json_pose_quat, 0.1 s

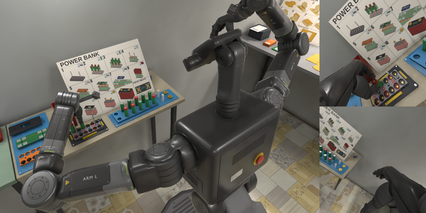R 360 -298 339, 0 0 -100, 100 0 0, 96, tips 15 -12 123, 21 106 124, 4 106 125, -13 107 122, -28 104 102. L 542 342 75, 0 0 -100, -99 10 0, 9, tips 15 -30 124, 16 -62 125, 6 -45 63, -10 -43 56, -22 -42 51. Base. Camera -220 412 761, 62 -40 -67, -56 -83 -2
{"right": {"position": [0.360, -0.298, 0.339], "rotation": [0.001, -0.707, -0.707, 0.000], "gripper": 0.096, "thumb": [0.015, -0.012, 0.123], "index": [0.021, 0.106, 0.124], "middle": [0.004, 0.106, 0.125], "ring": [-0.013, 0.107, 0.122], "little": [-0.028, 0.104, 0.102]}, "left": {"position": [0.542, 0.342, 0.075], "rotation": [0.000, -0.670, 0.743, 0.001], "gripper": 0.009, "thumb": [0.015, -0.030, 0.124], "index": [0.016, -0.062, 0.125], "middle": [0.006, -0.045, 0.063], "ring": [-0.010, -0.043, 0.056], "little": [-0.022, -0.042, 0.051]}, "base": [0.000, 0.000, 0.000]}

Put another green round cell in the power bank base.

{"right": {"rotation": [0.002, -0.707, -0.707, -0.001]}, "left": {"position": [0.542, 0.342, 0.099], "rotation": [0.000, -0.669, 0.743, 0.000], "gripper": 0.008, "thumb": [0.015, -0.031, 0.124], "index": [0.016, -0.061, 0.125], "ring": [-0.011, -0.042, 0.057], "little": [-0.021, -0.042, 0.051]}}
